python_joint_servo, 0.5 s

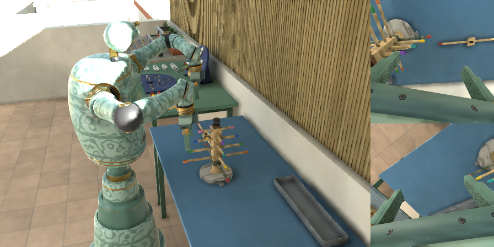R joints 116 60 -103 126 130 -105 97, 389 -254 381, 8 -1 -100, -1 100 -2, 110. L joints 121 59 -109 125 130 -100 95, 393 251 386, 9 0 -100, 0 100 0, 110. Torso joints 392. Base. Camera 505 -1489 1058, -9 89 -44, 100 9 -3
right.servo_j([2.020, 1.045, -1.799, 2.192, 2.270, -1.837, 1.700])
right.gripper.move(0.110)
left.servo_j([2.120, 1.031, -1.904, 2.179, 2.265, -1.753, 1.649])
left.gripper.move(0.110)
torso.move(0.392)
base.move(0.000, 0.000, 0.000)

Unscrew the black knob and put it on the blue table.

right.servo_j([2.021, 1.045, -1.799, 2.195, 2.270, -1.837, 1.702])
left.servo_j([2.121, 1.033, -1.904, 2.182, 2.265, -1.754, 1.650])
base.move(0.047, -0.022, 0.037)
